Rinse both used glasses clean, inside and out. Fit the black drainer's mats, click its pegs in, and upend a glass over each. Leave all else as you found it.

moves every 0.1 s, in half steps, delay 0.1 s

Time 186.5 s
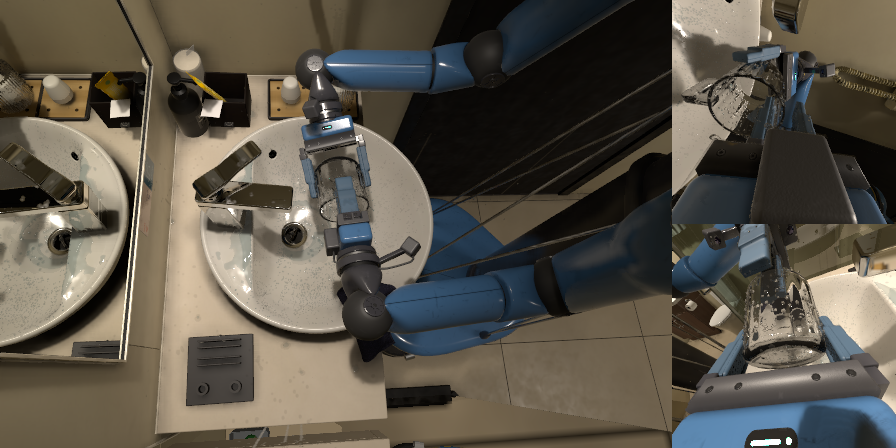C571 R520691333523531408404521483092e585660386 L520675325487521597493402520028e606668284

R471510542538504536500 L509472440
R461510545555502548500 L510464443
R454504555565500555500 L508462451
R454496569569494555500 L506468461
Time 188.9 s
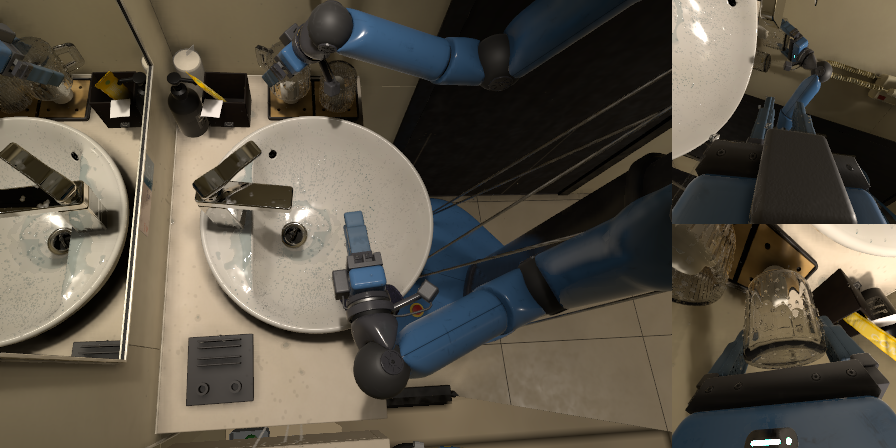C571 R490701405464587533434501425092e591662385 L522665309487521597493402520028e601669284

R502552501
R502538501
R501526503
R501518503
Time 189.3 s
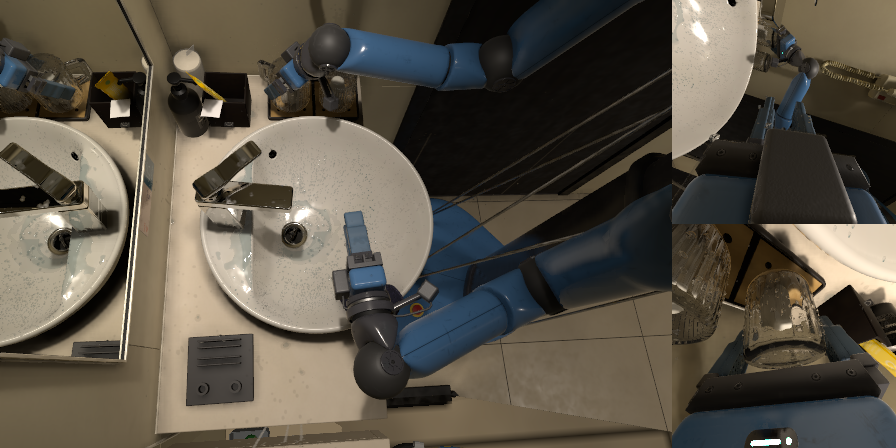C571 R490711405463587533434501425092e592663385 L522665309487521597493402520028e601669284

R501512503
hold
R502502501
hold
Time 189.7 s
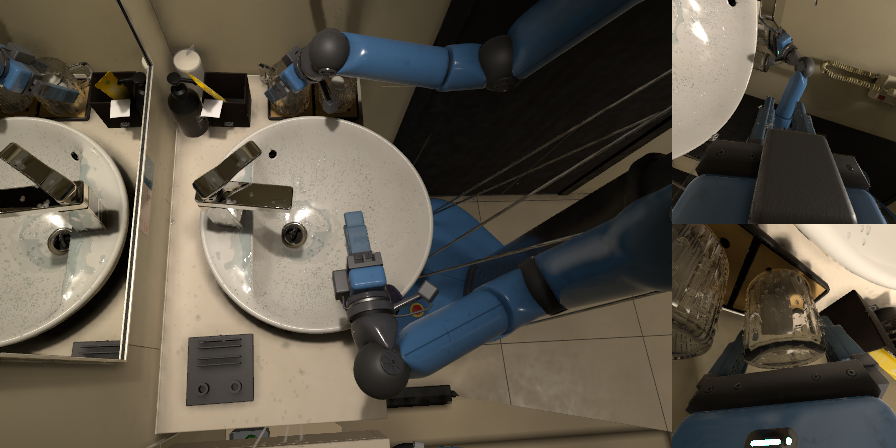C571 R490713406462587533434500425092e592663386 L522665308487521597493402520028e601669284

hold
hold
hold
hold
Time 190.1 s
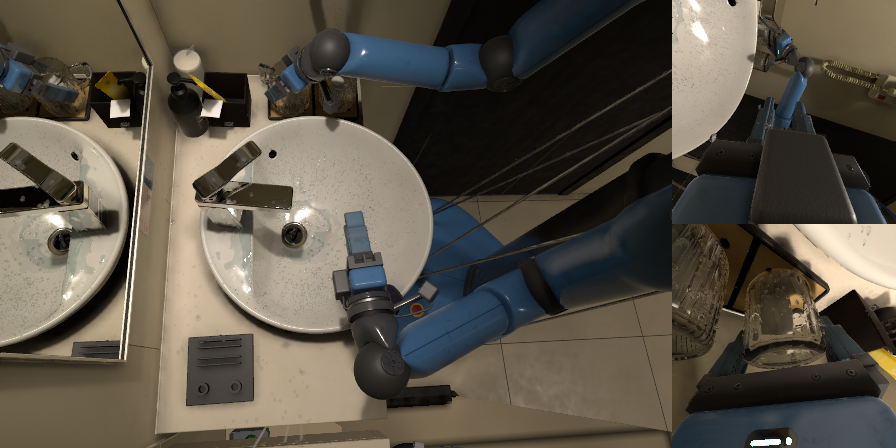C571 R490713406462586533434500425092e592663386 L522665308487521597493402520028e601669284

hold
hold
hold
hold
